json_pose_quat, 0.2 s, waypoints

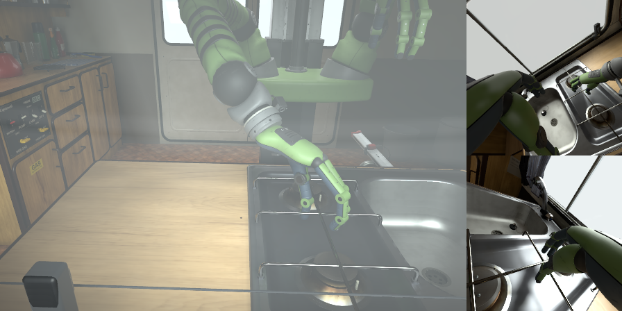R 867 -110 841, 13 19 -97, 69 68 22, 48, tips 15 36 146, 24 99 144, 6 98 145. L 729 29 1098, 0 0 -100, -100 0 0, 118, tips 15 27 141, 23 -110 144, 6 -110 144. Camera 1331 -226 1146, -91 -2 -40, -3 100 2
{"right": {"position": [0.867, -0.110, 0.841], "rotation": [0.024, 0.381, 0.917, 0.112], "gripper": 0.048, "thumb": [0.015, 0.036, 0.146], "index": [0.024, 0.099, 0.144], "middle": [0.006, 0.098, 0.145]}, "left": {"position": [0.729, 0.029, 1.098], "rotation": [0.000, 0.707, -0.707, -0.001], "gripper": 0.118, "thumb": [0.015, 0.027, 0.141], "index": [0.023, -0.110, 0.144], "middle": [0.006, -0.110, 0.144]}}

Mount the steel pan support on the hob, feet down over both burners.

{"right": {"rotation": [0.025, 0.382, 0.917, 0.112], "gripper": 0.050, "thumb": [0.016, 0.035, 0.146], "index": [0.024, 0.101, 0.144], "middle": [0.006, 0.101, 0.144]}, "left": {"position": [0.728, 0.029, 1.098]}}
